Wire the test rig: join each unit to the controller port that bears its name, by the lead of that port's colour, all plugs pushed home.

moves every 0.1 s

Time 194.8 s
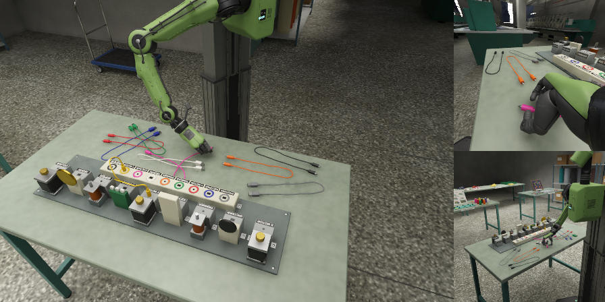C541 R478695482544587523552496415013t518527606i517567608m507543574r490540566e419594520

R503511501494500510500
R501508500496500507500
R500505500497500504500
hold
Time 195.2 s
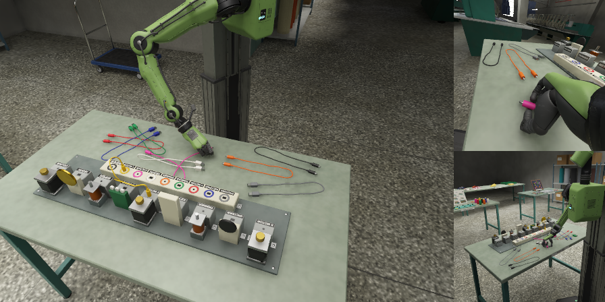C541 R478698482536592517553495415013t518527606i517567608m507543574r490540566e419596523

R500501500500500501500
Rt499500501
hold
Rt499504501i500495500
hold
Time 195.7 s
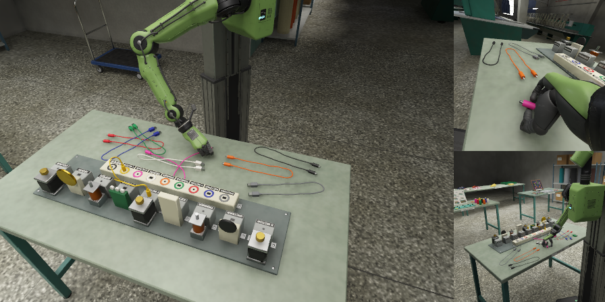C541 R478698482535592517553496415012t518528606i517567608m507543574r490540566e419596523

Ri501495500
Rt500503501i501495500
Ri501495500
Rt499502500i500495500
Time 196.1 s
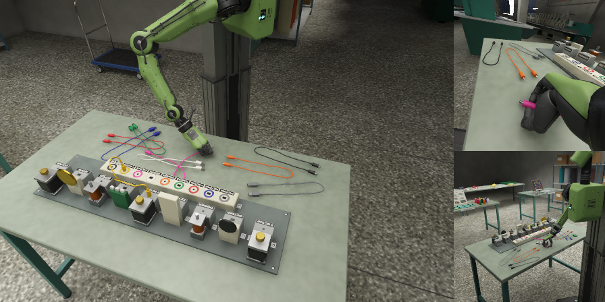C541 R478698482535592517553496415005t518532606i518560608m507543574r490540566e419596523

Rt499502500i500495500
Rt499499500i500499499
Rt500502499i501497498m500500499r500500499
Rt500504498i501495496m500500497r500500497
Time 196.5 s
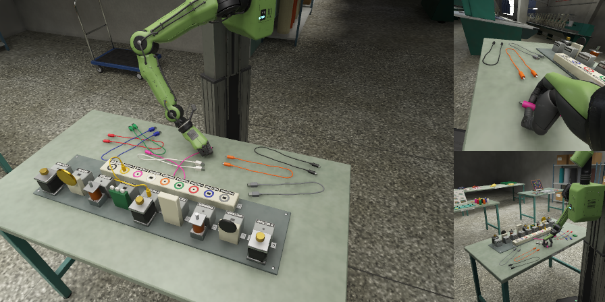C541 R478698482535592517553496415004t518532606i518558608m507543574r490540566e419596523

Rt500505498
Ri501494497m500500497r500500497
Rt499502500i500496499m500500497r500500497
Rt499501500m500500497
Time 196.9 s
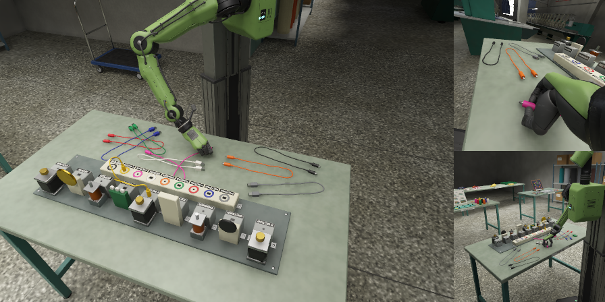C541 R478698482535592517553496415002t518534606i518558608m507544569r490540561e419596523

Rm500500497r500501497
R500499500t500503499i501495498
R500491499503497500500t500506497i502492496m500501498
R500481497507494498500t500509495i502490494m500501498r500501498
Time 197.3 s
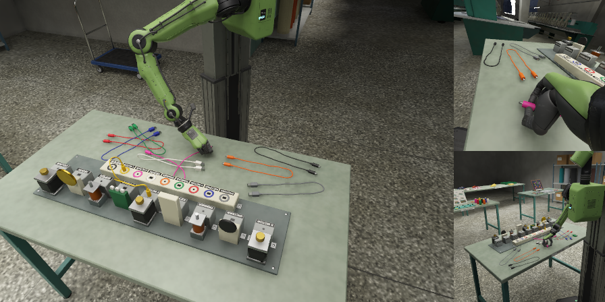C541 R478697482535592520554497416002t518534606i519557608m507544567r490541559e419594521

R504472495509489495500t500506497i501492496m500500497
R509468492509485491500t500507497i501492496m500500497r500501498
R520466487504484487500m500501498r500501498
R530467482497484485500t501509496i502490495
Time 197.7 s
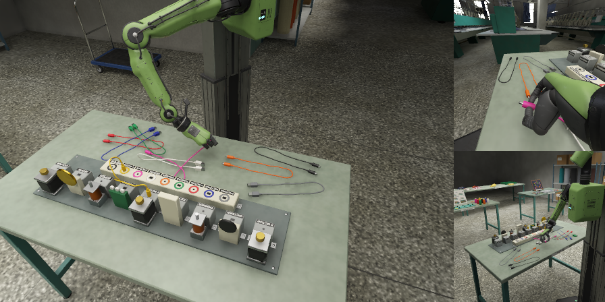C541 R482683479540584537570498428002t518534606i518557608m507544564r490543557e420583503

R534468479491485485500t501508496i502491495m500501499
R534470478488487486500
R529475481488490488500t501510495i502489494
R522482485489494491500t501507497i501492496
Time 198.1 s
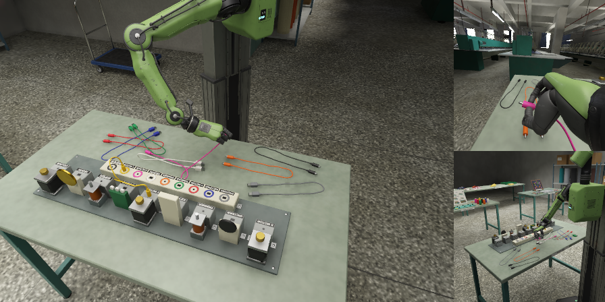C541 R498670469551580532580471447002t518534606i519557608m507545563r490543556e423583496

R513490492493497495500
hold
R500500500
hold
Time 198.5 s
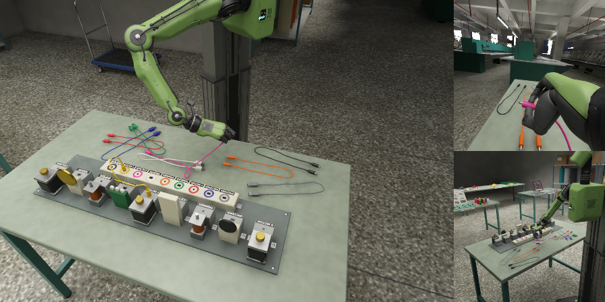C541 R500668467552580529580466450002t518534606i518557608m507545563r490543556e423584496

R500500500
hold
B496500495
B485500482
B471501463
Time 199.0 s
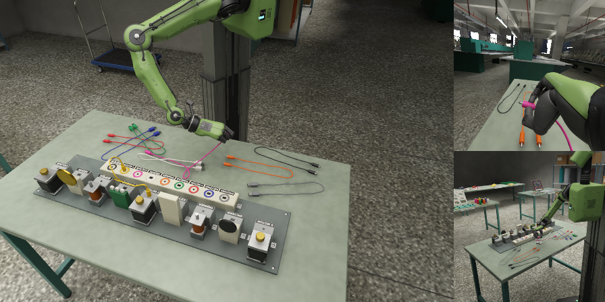C541 R497669469553580529579467448002t518534606i518557608m507545563r490543556e420584500

R496499504 B460502447
R495499505 B455503441
B455502444
B462502454
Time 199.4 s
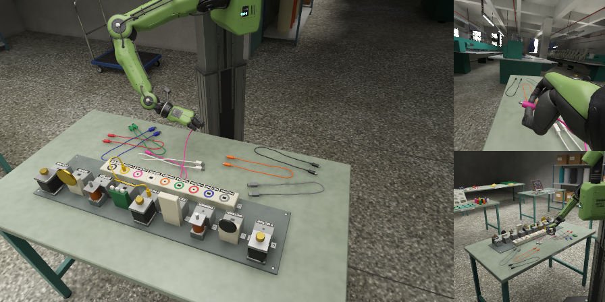C541 R470668487557580520570466437002t518534606i518557608m507545563r490543556e398584531

B476501469
B491500486
R503501496 B499500488
B501500475
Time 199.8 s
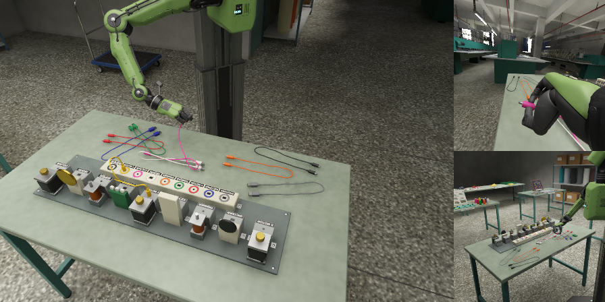C541 R458668498558580515564466431002t518534606i518557608m507545563r490543556e391584545

B501500462
R498499503500500500500 B500500464
B499500479
hold
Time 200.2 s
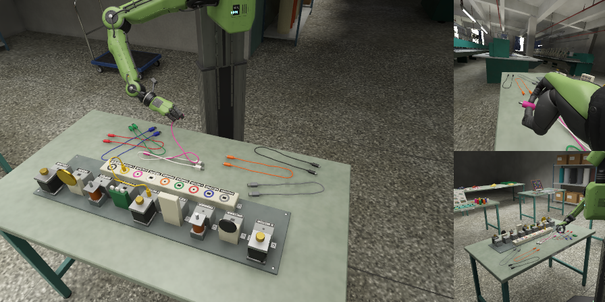C541 R449668502559580510558467426002t518534606i518557608m507545563r490543556e387584555

hold
hold
hold
hold
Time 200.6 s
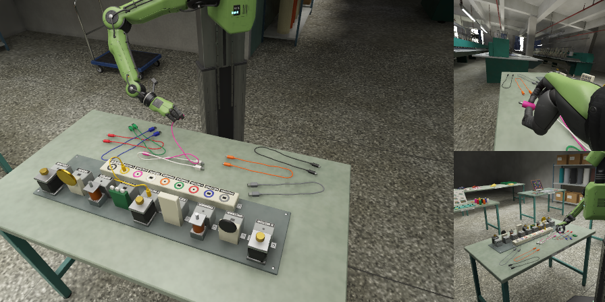C541 R449668501559580510558467425002t518534606i518557608m507545563r490543556e387584554

hold
hold
hold
R503493487494498500500
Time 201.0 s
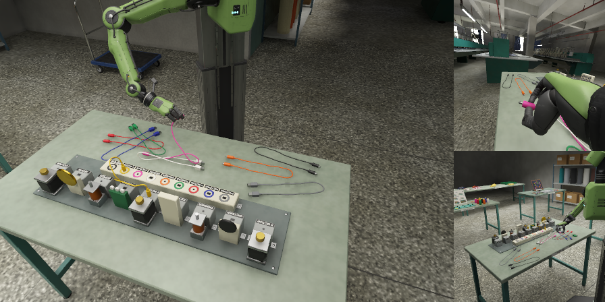C541 R449668502559580510558467425002t518534606i518557608m507545563r490543556e387584554

R506485473487496500500
R510478460482496500500
R513474453479497501500t501509496i502490494
R514471450477499502500t501508496i502491495
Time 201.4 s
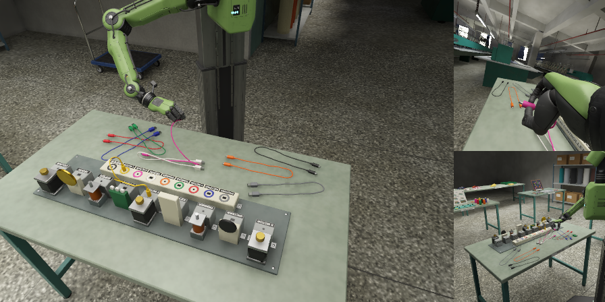C541 R453660485558581494562450439002t518534606i518557608m507545563r490543556e388585550

R512469452477499502500t501510495i502489494
R506462460479494501500t501511494i503488493
R498455468482487501500t501513494i503487492
R491448477485480502500t501512494
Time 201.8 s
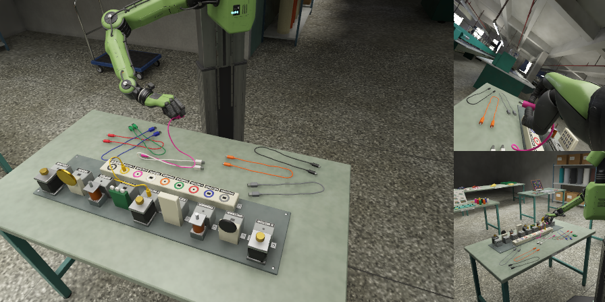C541 R455643467559577475568436464002t518534606i518556608m507545563r490543556e389583542

R488444485488477502500t501510495i502490494
R488442490490478501500t501511494i502489493
R488440492491481499500t501513493i503487492
R489439493491484498500t501514493i503486491
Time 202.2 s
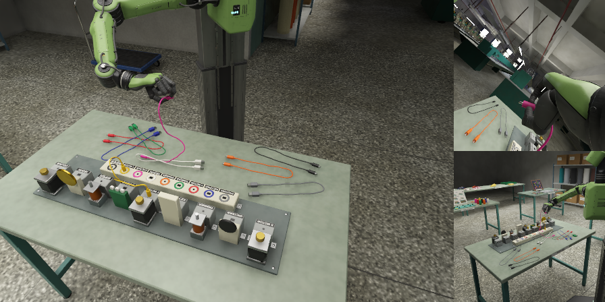C541 R450618461564574482575434498002t518534606i518556608m507545563r490543556e390567530

R490439494491486498500t502516492i504484490
R492439495491488499500
R494439497492490499500
R496439498492492500500t501516491
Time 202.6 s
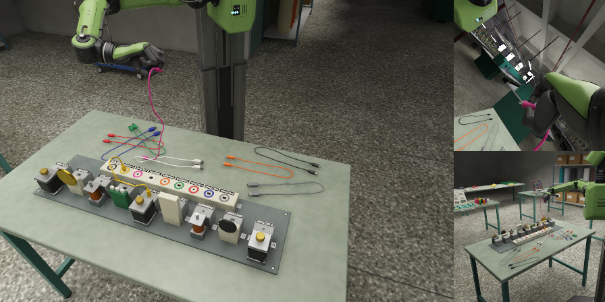C541 R446591459568571485573435521002t519534606i519556608m507545563r490543556e392555527

R497440499491494501500
R497449501493496502500
R498461502495497501500
R499478502497499500500
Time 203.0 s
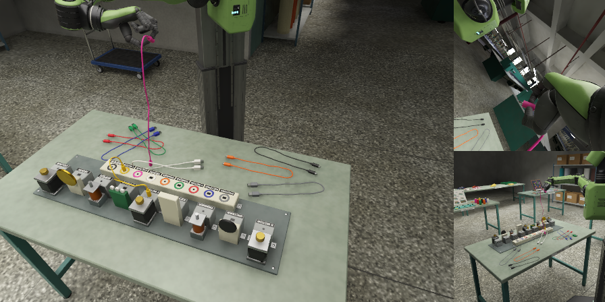C541 R445569459568571482573439533002t518534606i519556608m507545563r490543556e393545527

hold
hold
hold
hold
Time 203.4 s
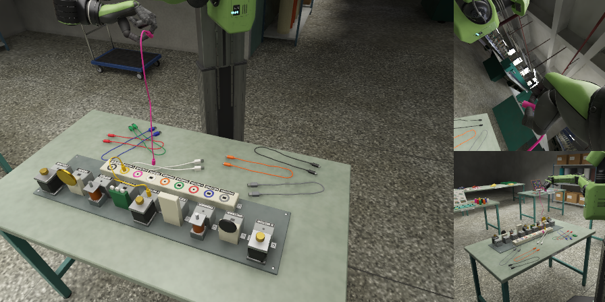C541 R445567459568571481572439533002t518534606i519556608m507545563r490543556e393545527

hold
R501500501
R501501500
R501501500
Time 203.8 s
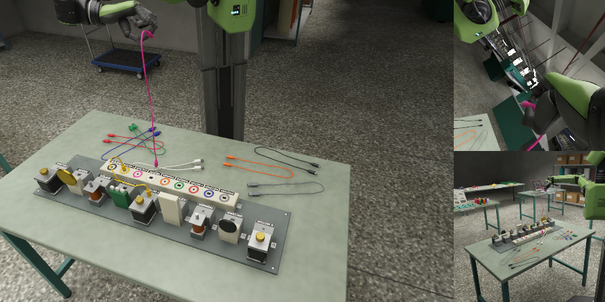C541 R445567459568571481572439533002t518534606i519556608m507545563r490543556e393545527

hold
hold
hold
hold
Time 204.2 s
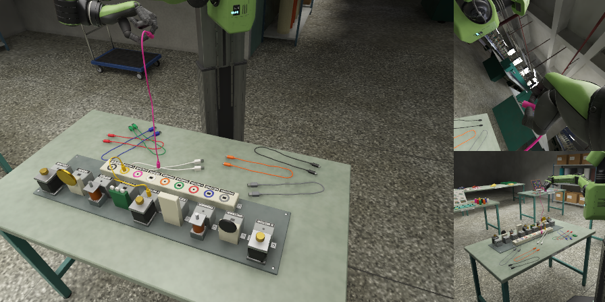C541 R445567459568571481572439533002t518534606i519556608m507545563r490543556e393545527

hold
hold
hold
hold
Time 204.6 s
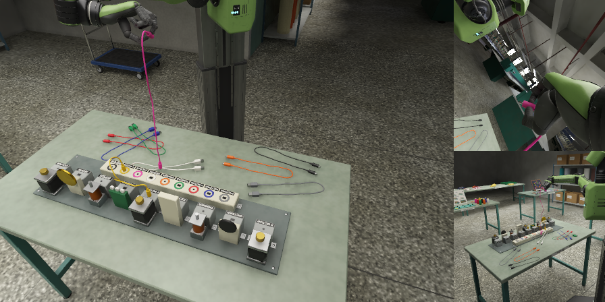C541 R445567459568571481572439533002t518534606i519556608m507545563r490543556e393545527

hold
hold
hold
hold
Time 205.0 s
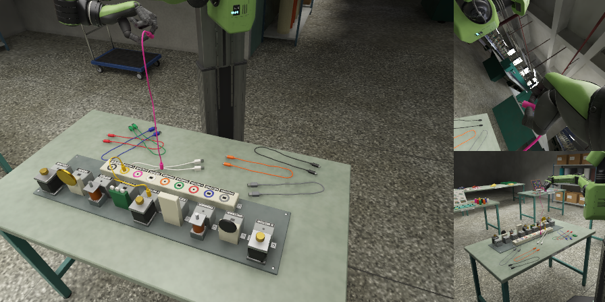C541 R445567459568571481572439533002t518534606i519556608m507545563r490543556e393545527

hold
hold
hold
hold
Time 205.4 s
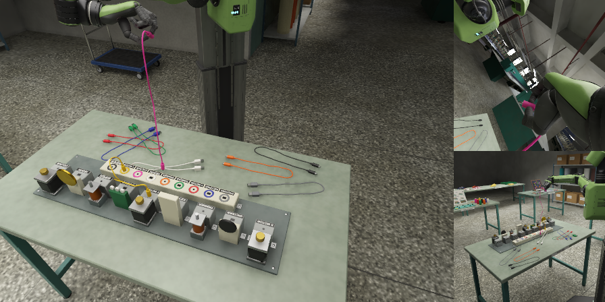C541 R445567459568571481572439533002t518534606i519556608m507545563r490543556e393545527

hold
hold
hold
hold
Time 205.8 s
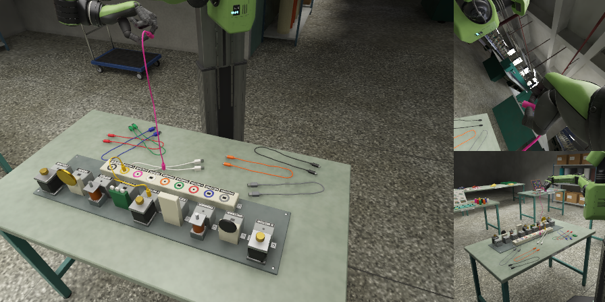C541 R445567459568571481572439533002t518534606i519556608m507545563r490543556e393545527

hold
hold
hold
hold
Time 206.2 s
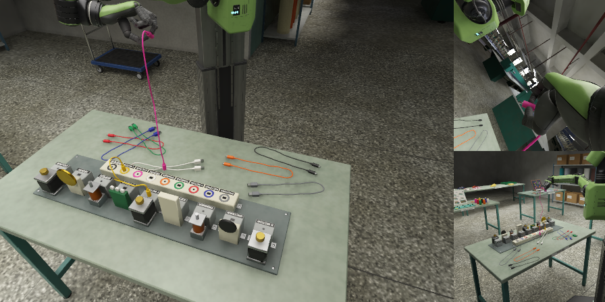C541 R445567459568571481572439533002t518534606i519556608m507545563r490543556e393545527

hold
hold
hold
hold
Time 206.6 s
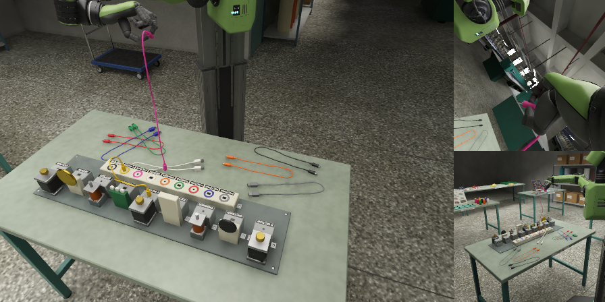C541 R445567459568571481572439533002t518534606i519556608m507545563r490543556e393545527

R503506513500493499500
R506512526501485497500
R507518537503479495500
R507522545504475492500t502514492i503486491
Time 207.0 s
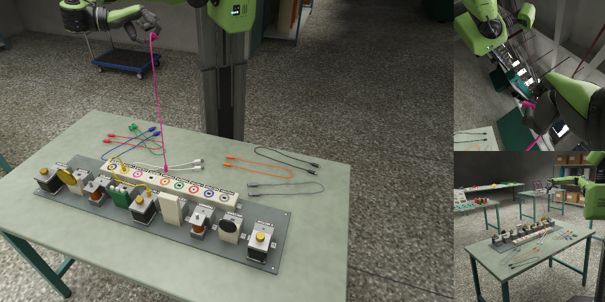C541 R447572469573568496562436545002t518534606i519556608m507545563r490543556e393549527

R508523549504474490500t501512494i502488493
R507524548504476488500t502514493i503487492
R502528536502484487500t501515491i502485490
R497532520499494486500t502516490i500484489
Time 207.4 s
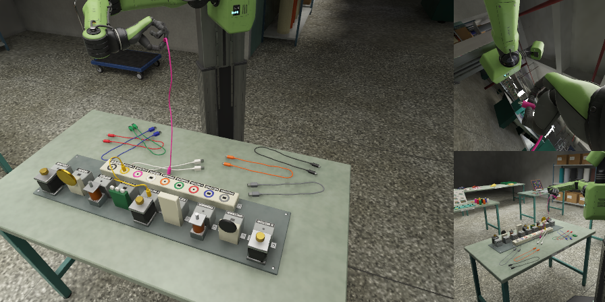C541 R450581487580556523536426557002t518534606i521556608m507545563r490543556e391559528

R489535497495508489500t502516491i503485490
R483536477491519494500
R481536468488524497500
R482536468487525499500
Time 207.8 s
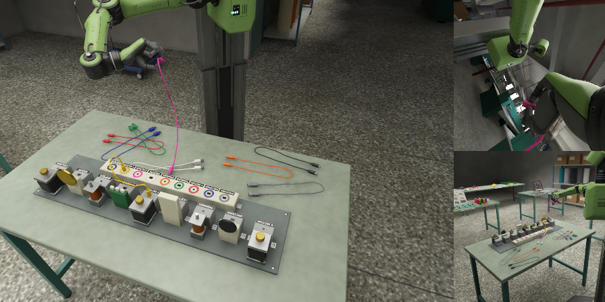C541 R444598481589545499537428559002t519534606i519556608m507545563r490543556e391568530

R483537468486525501500
R483537469485525503500
R484538470485524505500
R484538471486524506500
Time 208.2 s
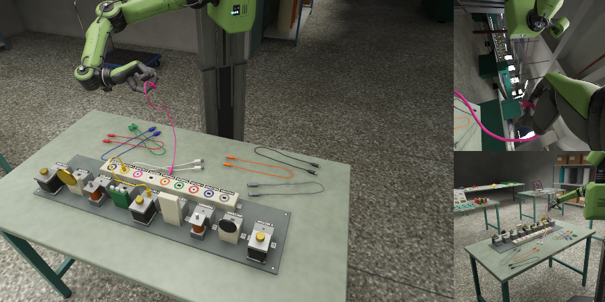C541 R436614466580543458560442555002t519534606i519556608m507545563r490543556e390575534

R485539471486524507500
R486539472487524508500
R486540473488524509500
R486540474489524510500
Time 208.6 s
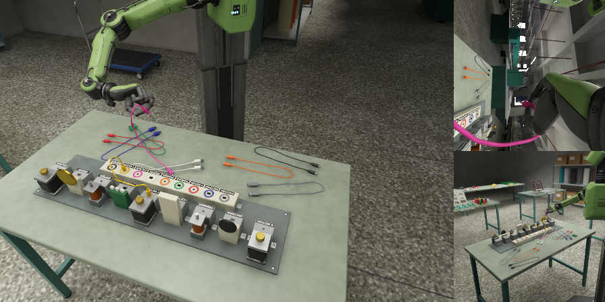C541 R429631453554538425583460539002t519534606i519556608m507545563r490543556e391585539

R487540475492525511500
R488540476494525511500
R490538478496525511500
R491536480498524511500
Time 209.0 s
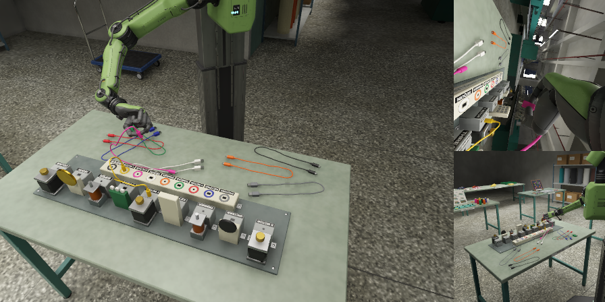C541 R421648442517536408597477509002t519534606i519556608m507545563r490543556e394596544

R491533481500523510500
R491531482502523509500
R493529484503522508500
R495527487505521507500
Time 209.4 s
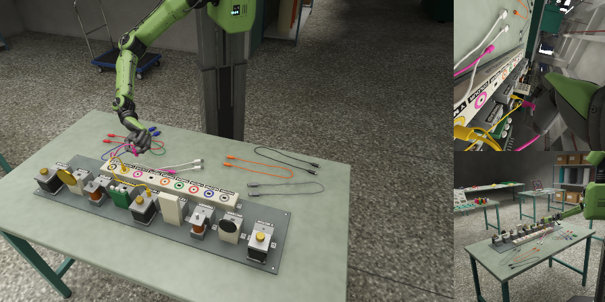C541 R416662435480537409596491475002t519534606i519556608m507545563r490543556e400608547

R497522491506518506500
R499517495505513505500
R500509498503507503500
Rt501512494i503488493
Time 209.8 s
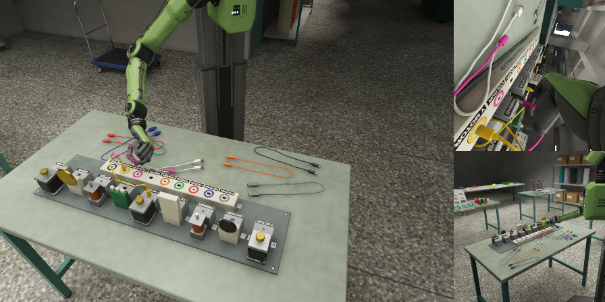C541 R414670433460541418590501456002t519534606i519556608m507545563r490543556e406615547

Rt500507497i501493496
hold
R500500500
hold
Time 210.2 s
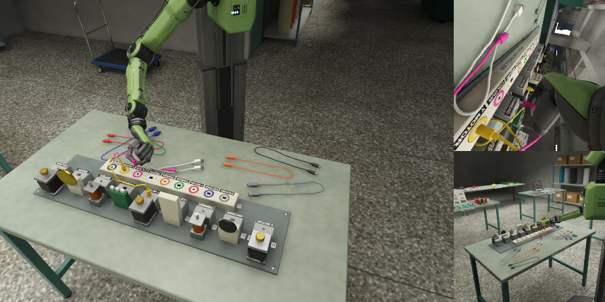C541 R414670433459541418590501456002t519534606i518557608m507545563r490543556e406615547

hold
hold
hold
hold
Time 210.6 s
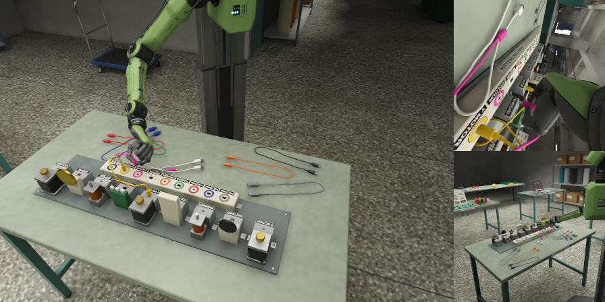C541 R414670433459541418590501456002t519534606i518557608m507545563r490543556e406615547

R497512502499500502500
R495524503498500504500
R497522503
R500513501499501501500
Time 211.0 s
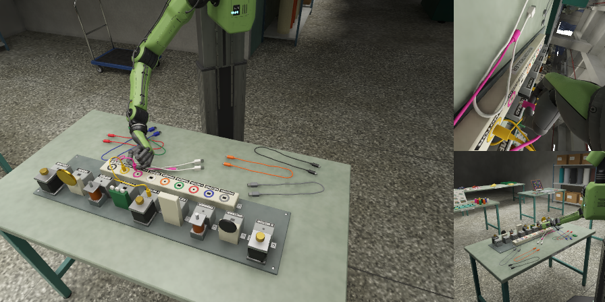C541 R413677434458538418590503456002t519534606i518557608m507545563r490543556e410620547

R500507500
R500504500500501500500
hold
hold
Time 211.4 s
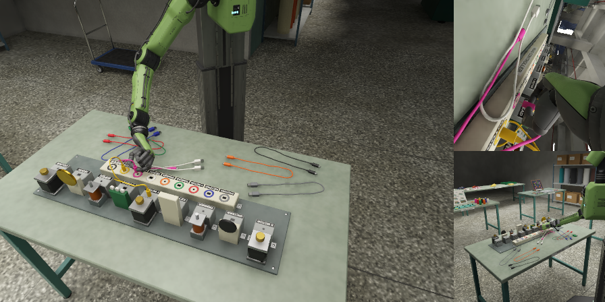C541 R413679434457537418589503454002t519534606i518557608m507545563r490543556e412621546

hold
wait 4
R500501500
R500503500499500499500
R500504500
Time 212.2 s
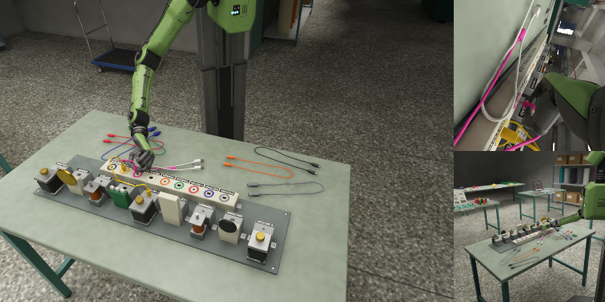C541 R412679434457537418589502454002t519534606i518557608m507545563r490543556e413622546

R500504501
R500505501500501500500
R500505501
R500504501t501508496i502491495
